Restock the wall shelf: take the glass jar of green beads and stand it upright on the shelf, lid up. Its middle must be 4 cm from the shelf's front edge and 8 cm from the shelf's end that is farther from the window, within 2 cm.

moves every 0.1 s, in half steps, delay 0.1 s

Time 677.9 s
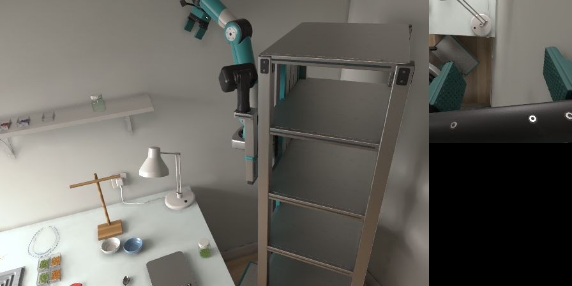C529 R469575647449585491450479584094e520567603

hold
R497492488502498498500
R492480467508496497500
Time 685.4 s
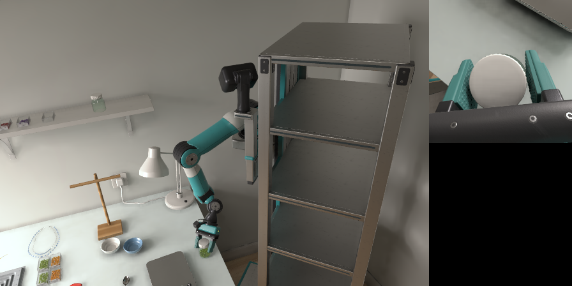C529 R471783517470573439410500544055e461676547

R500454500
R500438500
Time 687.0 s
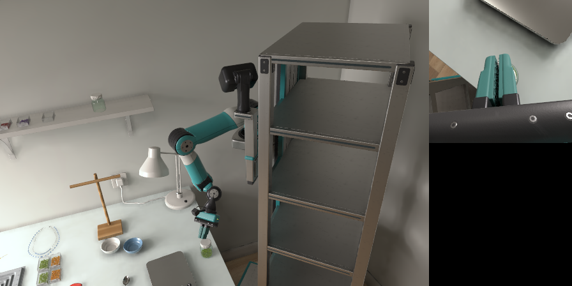C529 R471765517470573439410500544000e458660546

R500500500500500500540
R500500500500500500540
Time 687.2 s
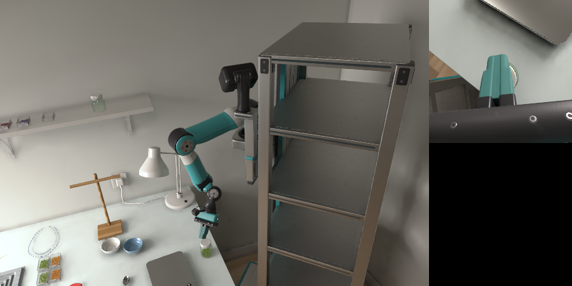C529 R471765517470573439410500544000e458660546

R500500500500500500540
R500500500500500500540
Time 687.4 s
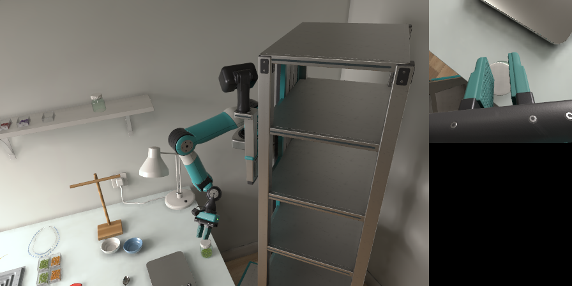C529 R471765517470573439410500544032e458660546

R500500500500500500540
R500500500500500500533
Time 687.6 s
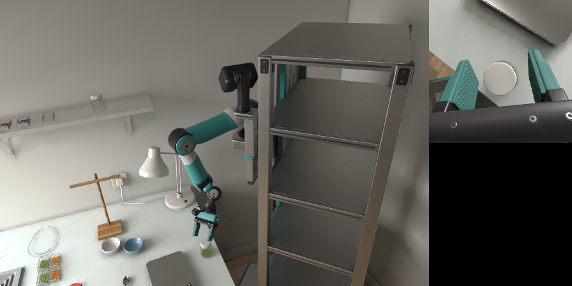C529 R471765517470573439410500544071e458660546

hold
hold
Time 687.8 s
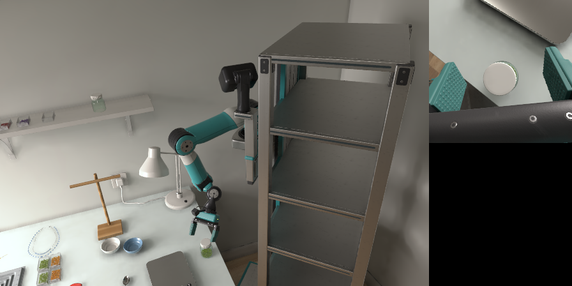C529 R471765517470573439410500544094e458660546

R500508500
R502524500
R506540500
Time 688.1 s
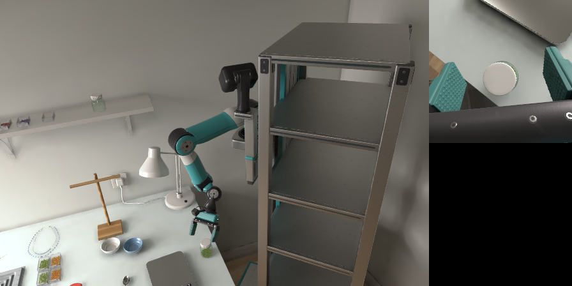C529 R471767517470573439410500544094e458662546

R506556498
R506560500
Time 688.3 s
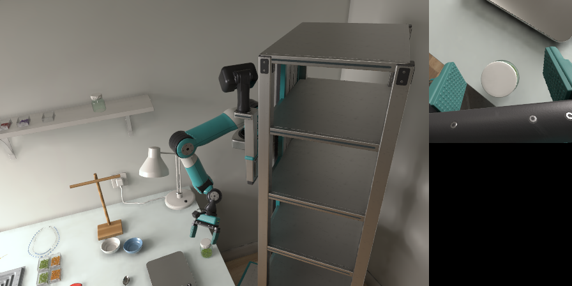C529 R471771517471573439410500544094e459667546

R506554500
R504538500
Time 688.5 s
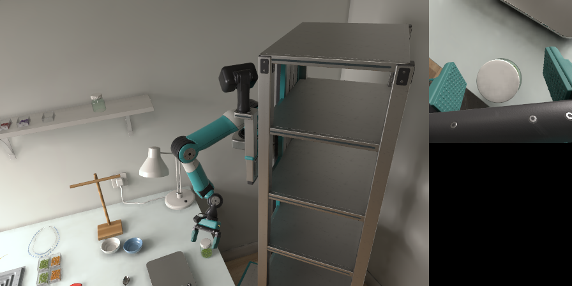C529 R472777517470573439410500544094e460671546

R504526500
R502514500
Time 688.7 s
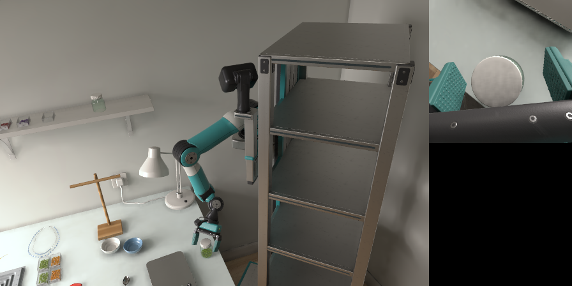C529 R472781516470573439410500544094e461675546

R500504500
R500502500
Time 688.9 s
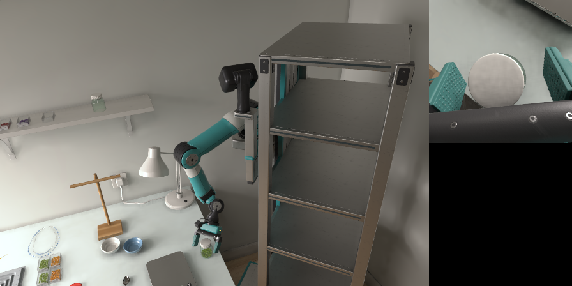C529 R472783516470573439410500544094e461676546

R502500500500500500460
R500500500500500500460
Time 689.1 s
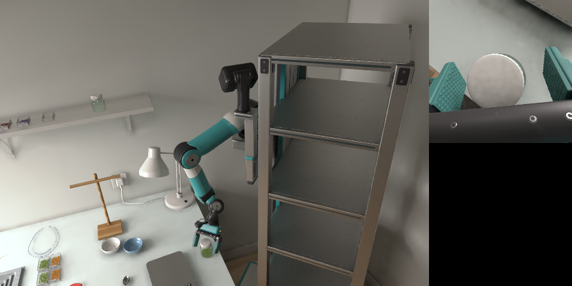C529 R472783517470573439410500544094e461676546

R500500500500500500460
R500500500500500500460
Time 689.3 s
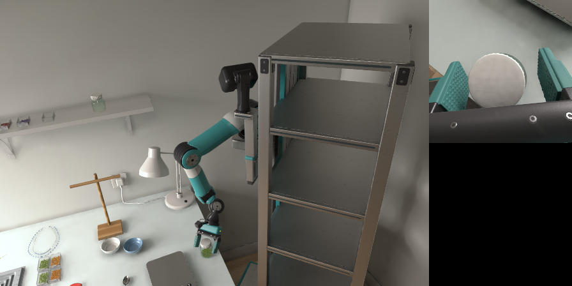C529 R472783517470573439410500544060e461676546

R500500500500500500490
R500500500500500500490
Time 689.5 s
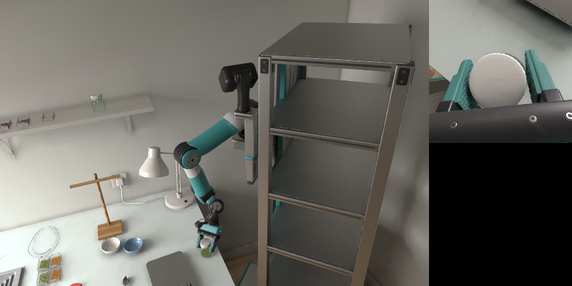C529 R472783517470573439410500544055e461676546

R500498500500500500490
R500486500
R500470500
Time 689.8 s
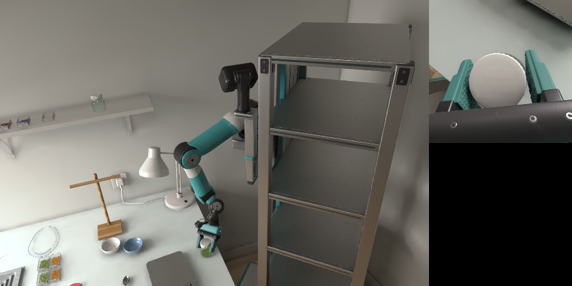C529 R472783517470573439410500544055e461676546

R500450500
R500434500
